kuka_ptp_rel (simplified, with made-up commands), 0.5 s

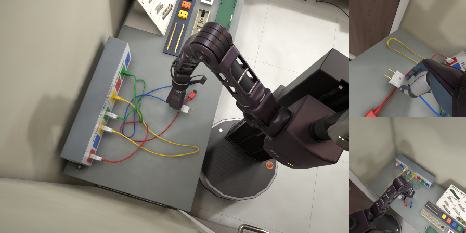R joints -7 137 -88 127 59 43 24, 149 -411 873, -9 12 -99, 97 24 -6, 5, tips 13 27 104, 14 53 105, 5 37 55, -8 34 50, -18 33 45. Torso joints 589. Base. Camera 474 -284 1915, -26 -11 -96, -59 80 6

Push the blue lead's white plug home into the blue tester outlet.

PTP_REL {A1 7.85, A2 -6.60, A3 8.78, A4 6.30, A5 27.87, A6 -17.88, A7 -16.53}
GRIP(0.0)
SET_thumb({thumb_x 1.1, thumb_y 7.4, thumb_z -5.0})
SET_index({index_x 1.9, index_y -7.1, index_z -5.0})
SET_middle({middle_x 0.1, middle_y 1.0, middle_z -2.4})
SET_ring({ring_x 0.1, ring_y 0.8, ring_z -1.8})
SET_little({little_x -0.1, little_y 1.0, little_z -1.0})
